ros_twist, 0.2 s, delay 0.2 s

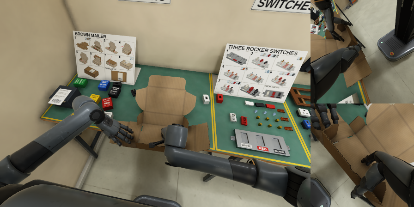R 398 3 850, -21 -11 -97, 93 28 -24, 95, tips 17 -9 123, 29 102 125, 6 104 123, -17 97 121. L 380 280 871, -2 27 -96, -6 96 27, 26, tips 59 -103 74, 33 -143 97, 6 -150 106, -22 -143 98. Base. Head 10 52. Camera 122 13 1514, 61 11 -79, 17 -98 0

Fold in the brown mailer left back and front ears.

right_twist: {linear: {x: 0.000, y: 0.000, z: 0.000}, angular: {x: 0.00, y: 0.00, z: 0.00}}
right_gripper: {position: 0.092}
right_thumb: {thumb_x: 0.000, thumb_y: 0.000, thumb_z: 0.000}
right_index: {index_x: 0.000, index_y: 0.000, index_z: 0.000}
right_middle: {middle_x: 0.000, middle_y: 0.000, middle_z: 0.000}
right_ring: {ring_x: 0.000, ring_y: 0.000, ring_z: 0.000}
left_twist: {linear: {x: 0.013, y: -0.105, z: -0.014}, angular: {x: 0.00, y: 0.00, z: 0.00}}
left_gripper: {position: 0.026}
left_thumb: {thumb_x: 0.000, thumb_y: 0.000, thumb_z: 0.000}
left_index: {index_x: 0.000, index_y: 0.000, index_z: 0.000}
left_middle: {middle_x: 0.000, middle_y: -0.003, middle_z: -0.008}
left_ring: {ring_x: 0.001, ring_y: -0.005, ring_z: -0.003}
cmd_vel: {linear: {x: 0.000, y: 0.000}, angular: {z: 0.00}}
head: {pan: 0.00, tilt: 0.00}
